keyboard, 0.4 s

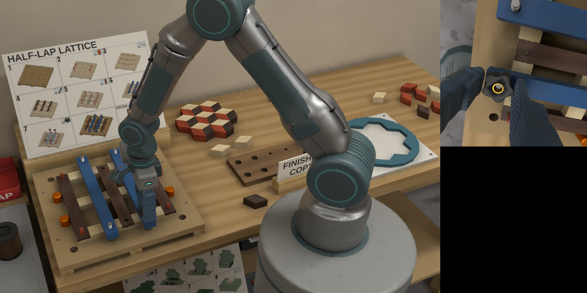R -169 982 1035, -1 100 0, -35 0 94, 40. Base. Camera 1077, 1 60 80, 100 -2 0

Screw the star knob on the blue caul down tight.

> d4 w1 e13 x9
